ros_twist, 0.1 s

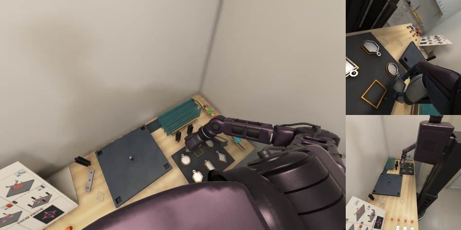R 292 -177 909, 17 4 -98, -22 98 0, 18, tips 13 18 104, 13 59 105, 6 37 53, -8 35 48, -18 34 44. Base. Camera 115 -26 1554, 50 -17 -85, -33 -95 0

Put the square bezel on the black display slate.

twist: {linear: {x: -0.042, y: -0.075, z: -0.052}, angular: {x: 0.00, y: 0.00, z: 0.00}}
gripper: {position: 0.003}
thumb: {thumb_x: 0.000, thumb_y: 0.000, thumb_z: 0.000}
index: {index_x: 0.000, index_y: 0.000, index_z: 0.000}
middle: {middle_x: 0.000, middle_y: 0.000, middle_z: 0.000}
ring: {ring_x: 0.000, ring_y: 0.000, ring_z: 0.000}
little: {little_x: 0.000, little_y: 0.000, little_z: 0.000}
cmd_vel: {linear: {x: 0.000, y: 0.000}, angular: {z: 0.00}}
